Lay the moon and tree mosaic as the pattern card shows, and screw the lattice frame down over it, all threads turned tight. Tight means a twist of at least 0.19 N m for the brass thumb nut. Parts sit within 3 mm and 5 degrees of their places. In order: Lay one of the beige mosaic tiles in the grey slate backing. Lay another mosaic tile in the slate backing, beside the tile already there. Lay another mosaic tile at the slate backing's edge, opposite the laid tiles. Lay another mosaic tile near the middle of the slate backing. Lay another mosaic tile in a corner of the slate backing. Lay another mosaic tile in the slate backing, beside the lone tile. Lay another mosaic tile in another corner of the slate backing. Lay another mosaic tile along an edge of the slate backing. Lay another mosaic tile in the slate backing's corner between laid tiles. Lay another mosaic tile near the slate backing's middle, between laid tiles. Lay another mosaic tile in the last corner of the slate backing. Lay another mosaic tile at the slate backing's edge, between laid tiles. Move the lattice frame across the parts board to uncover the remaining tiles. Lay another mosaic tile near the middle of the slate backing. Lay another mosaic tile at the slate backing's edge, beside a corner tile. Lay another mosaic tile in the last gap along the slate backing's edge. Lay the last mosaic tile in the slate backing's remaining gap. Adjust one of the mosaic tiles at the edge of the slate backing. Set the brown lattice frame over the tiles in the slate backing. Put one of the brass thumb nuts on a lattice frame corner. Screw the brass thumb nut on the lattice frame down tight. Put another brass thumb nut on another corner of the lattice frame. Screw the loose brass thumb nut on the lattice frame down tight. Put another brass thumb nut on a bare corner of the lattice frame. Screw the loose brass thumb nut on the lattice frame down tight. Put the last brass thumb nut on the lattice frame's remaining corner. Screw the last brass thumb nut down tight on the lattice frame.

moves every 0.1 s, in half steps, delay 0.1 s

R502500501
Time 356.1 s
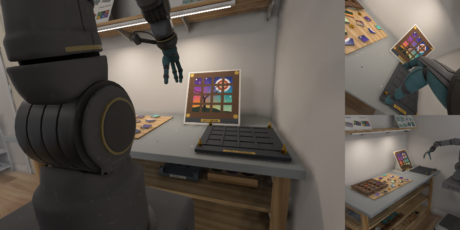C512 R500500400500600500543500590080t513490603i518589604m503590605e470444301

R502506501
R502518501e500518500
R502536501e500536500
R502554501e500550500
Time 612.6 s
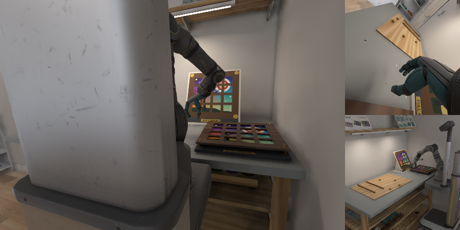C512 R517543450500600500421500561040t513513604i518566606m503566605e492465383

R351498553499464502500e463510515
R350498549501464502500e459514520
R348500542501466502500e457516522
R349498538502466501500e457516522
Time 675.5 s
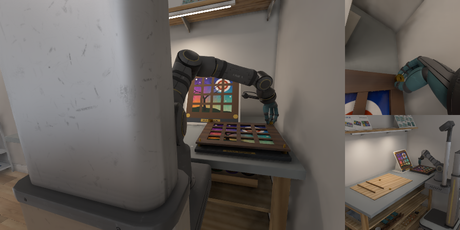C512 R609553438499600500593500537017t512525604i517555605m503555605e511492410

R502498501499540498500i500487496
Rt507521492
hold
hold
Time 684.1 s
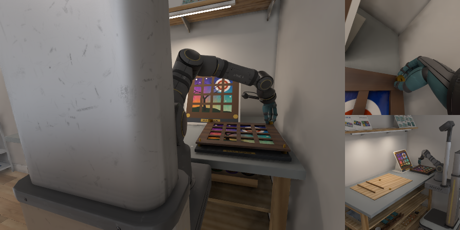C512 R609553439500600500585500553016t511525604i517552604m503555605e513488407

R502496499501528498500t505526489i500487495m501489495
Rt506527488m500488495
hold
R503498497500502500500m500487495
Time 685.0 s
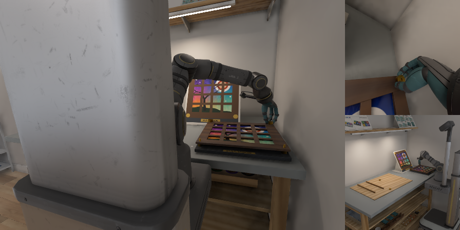C512 R609553439500600501593499536015t510525604i519551604m503556606e510491410

hold
Rt510527488
R503498495500504500500
hold
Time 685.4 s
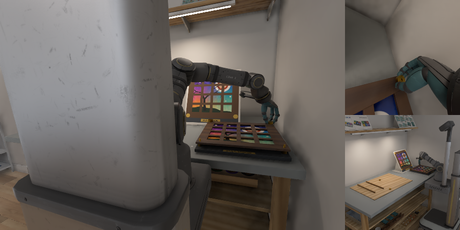C512 R609553440500600501596499528015t509525604i519550604m503556606e509494411

hold
R503498497500518500500t512527488i498490496
R503498497500530500500
R503498497498530499500
hold
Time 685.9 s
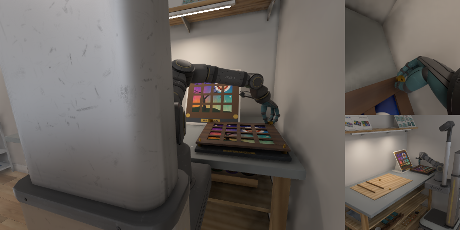C512 R609553440501600501598499518009t518531603i517549604m503556606e508497414

Rt496514494i500488495
Rt495507497m501489496
Rt495506498i500489496
Rt496505498i499490496
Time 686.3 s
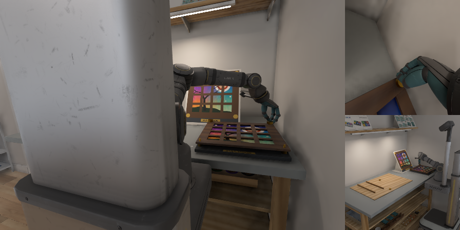C512 R610553440501600500599499513000t521543598i517548604m504553606e508498414

R497496489t494498501i500496498m500495497
R496496491499500502500t492483505i500508501m499504499
R496494491t492473506i501516502m499511500
R498492491t491470506i500515501e499502502
R500496492t490471504m500508500
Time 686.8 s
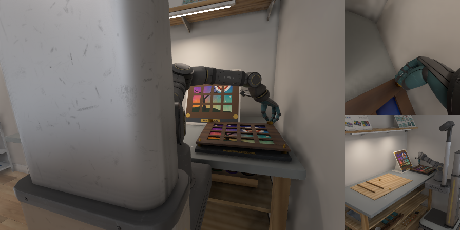C512 R609551439501600500599499513024t517525603i518561605m503562605e508498414

R501492496t493481501i500504500m500503500
R500482500t499496500
R500468500t501503500
R500460500
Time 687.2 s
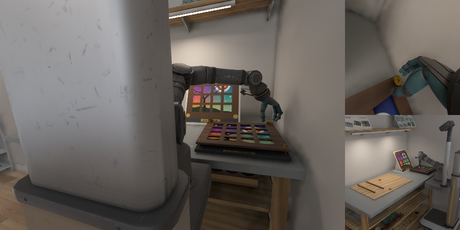C512 R609549439500600500599500513041t512511604i518565605m503565605e508497414

R500460500
R500472500
hold
hold
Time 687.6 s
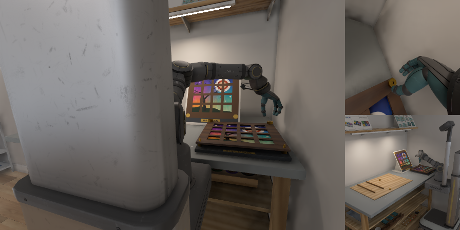C512 R609543439500600500599500513039t512513604i518565605m503565605e508495413

hold
hold
B500505500
B499514500
B498526500
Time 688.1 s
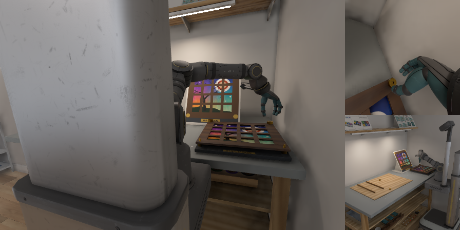C512 R607544440500600500599500513039t512513604i518565605m503565605e506495414

B497536500
B496546500
B496554500
B496561500
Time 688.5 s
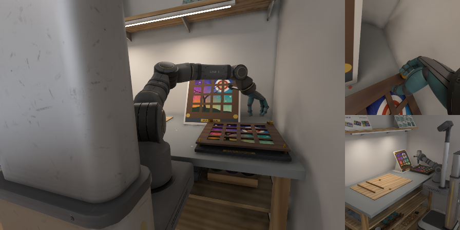C512 R587543446500600500599500513039t512513604i518565605m503565605e488495419

B495566500
B494569500
B494571500
B495571500
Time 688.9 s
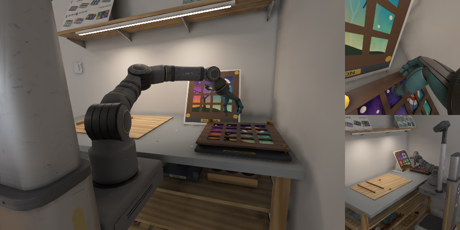C512 R563543453500600500599500513039t512513604i518565605m503565605e462495427

B495569500
B495565500
B496560500
B496554500
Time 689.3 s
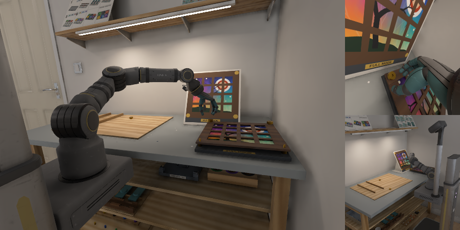C512 R537543462500600500599500513039t512513604i518565605m503565605e436495435

B497545500
B497536500
B498525500
B499515500
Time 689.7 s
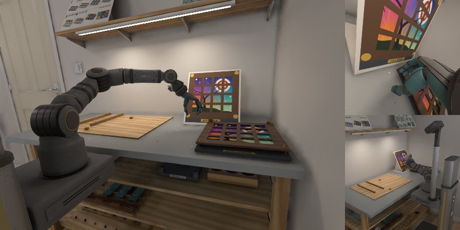C512 R522543466500600500599500513039t512513604i518565605m503565605e421495440

hold
hold
hold
hold
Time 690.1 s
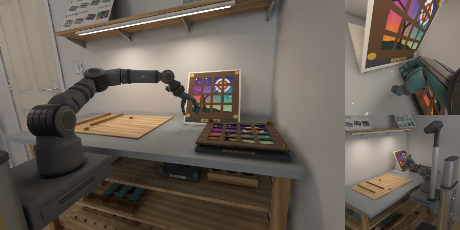C512 R521543467500600500599500513039t512513604i518565605m503565605e420495441

hold
R481500524500484500500
R460500549500464500500
R428498584500440500500
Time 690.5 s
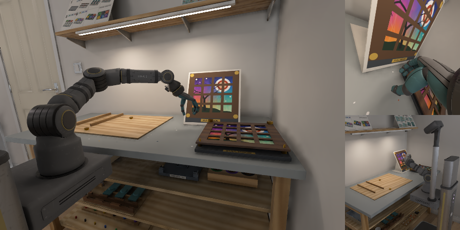C512 R518543470500600500598500521039t512513604i518565605m503565605e418494440

R407498601500426500500
R389498611500418500500e466458479
R381500611499418502500e472466480
R376500608499420502500e477474484
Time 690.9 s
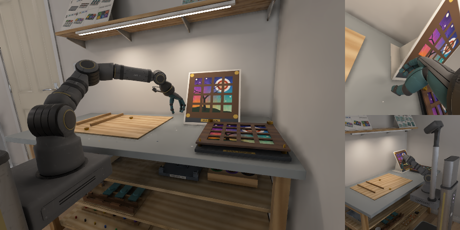C512 R501543489501600500577500563039t512513604i518565605m503565605e412486437

R373498603501422502500e483478485
R370498598502426501500e484484490
R367498593502428501500e485492494
R364500590500432500500e485500500
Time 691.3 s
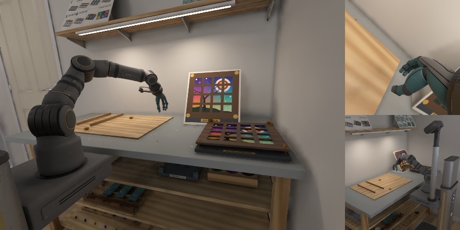C512 R478543507501600500541500591039t512513604i518565605m503565605e409483435

R363498585499436502500e486508507
R362498583499442502500
R358502580501444502500
R357514578501448502500
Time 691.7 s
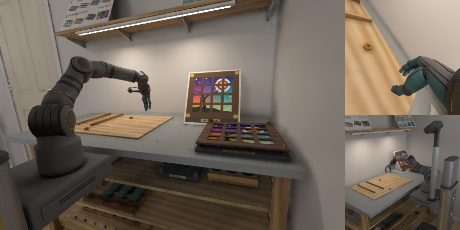C512 R453543522500600500505500600039t512513604i518565605m503565605e406485436

R360528572502452501500
R381538559500460500500
R408540544500470500500e486538523
R448528525499482502500
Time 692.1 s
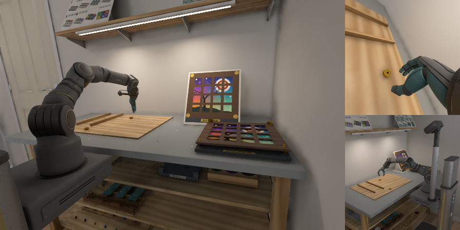C512 R432549534501600500479501598039t512513604i518565605m503565605e404491440

R477514510
hold
R502500499502500501500
hold
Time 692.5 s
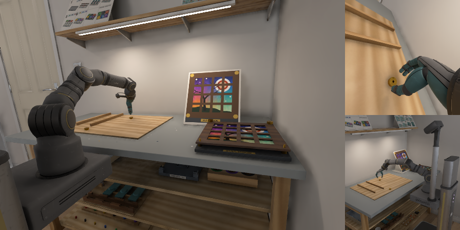C512 R428551535500600500475500597039t512513604i518565605m503565605e403493441

hold
R500516500
R500532500
R500544500
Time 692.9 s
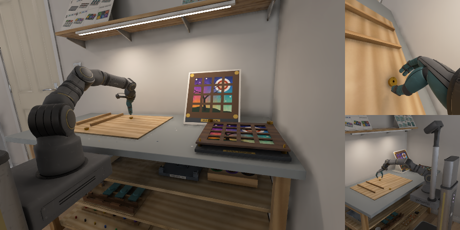C512 R428554535500600500475500597039t512513604i518565605m503565605e403494442

R502540501
R502526501
hold
R500502500
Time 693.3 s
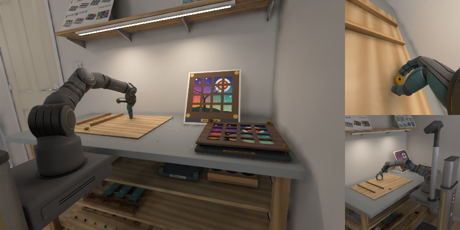C512 R428559535500600500475500597039t512513604i518565605m503565605e403495442

hold
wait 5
Rt500505500i500495500m500495500
R500498500
Rt500505500i500495500m500495500
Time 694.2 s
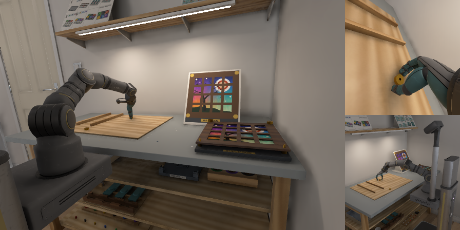C512 R428559536500600500476500597032t512517604i518561605m503562605e403495442

Rt500504500i500495500m500495500
R502498499t500504500i500495500m500495500
Rt500504500i500495500m500495500
Rt500504500i500494500m500495500
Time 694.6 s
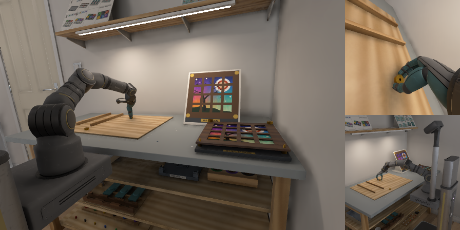C512 R428559536500600500475500597022t513521604i518556605m503556605e403495442

Rt500504500i500494500m500494500
Rt500502499i500498499m500499499
Rt501509498i500495498m500498499
Rt501516496i499492497m500497498
